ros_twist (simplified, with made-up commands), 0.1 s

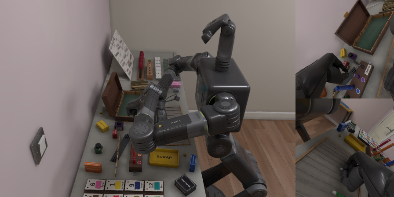R 225 -111 7, -7 5 -100, -6 100 5, 0, tips 18 36 105, 19 54 107, 7 44 67, -10 41 59, -21 40 54. L 384 -63 146, 1 7 -100, -87 49 2, 0, tips 15 -41 124, 17 -52 126, 7 -44 68, -10 -42 60, -22 -40 55. Base. Camera 310 999 980, 1 -83 -56, -100 -2 2

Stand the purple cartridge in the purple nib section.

right_twist: {linear: {x: 0.000, y: 0.000, z: 0.000}, angular: {x: 0.00, y: 0.00, z: 0.00}}
right_gripper: {position: 0.000}
right_thumb: {thumb_x: 0.000, thumb_y: 0.000, thumb_z: 0.000}
right_index: {index_x: 0.000, index_y: 0.000, index_z: 0.000}
right_middle: {middle_x: 0.000, middle_y: 0.000, middle_z: 0.000}
right_ring: {ring_x: 0.000, ring_y: 0.000, ring_z: 0.000}
right_little: {little_x: 0.000, little_y: 0.000, little_z: 0.000}
left_twist: {linear: {x: 0.000, y: 0.000, z: 0.000}, angular: {x: 0.00, y: 0.00, z: 0.00}}
left_gripper: {position: 0.000}
left_thumb: {thumb_x: 0.000, thumb_y: 0.000, thumb_z: 0.000}
left_index: {index_x: 0.000, index_y: 0.000, index_z: 0.000}
left_middle: {middle_x: 0.000, middle_y: 0.000, middle_z: 0.000}
left_ring: {ring_x: 0.000, ring_y: 0.000, ring_z: 0.000}
left_little: {little_x: 0.000, little_y: 0.000, little_z: 0.000}
cmd_vel: {linear: {x: 0.000, y: 0.000}, angular: {z: 0.00}}
